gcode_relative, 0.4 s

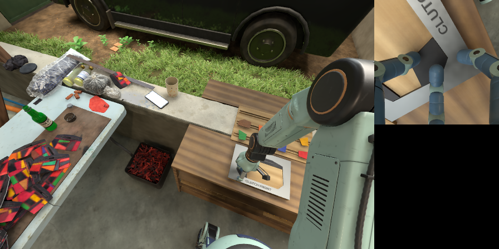R 347 97 38, -9 -1 -100, -49 87 4, 34, tips 0 -32 147, 33 19 147, 5 -3 135. Base. Camera 33 239 808, 49 22 -84, 42 -91 0

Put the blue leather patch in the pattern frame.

G91 G1 X0.2 Y-0.6 Z1.5 A0.0 B0.0 C0.0 S38.4
M100 (thumb) 0.0 -2.2 0.0
M100 (index) -3.9 -1.9 -0.1
M100 (middle) -23.1 13.5 9.8
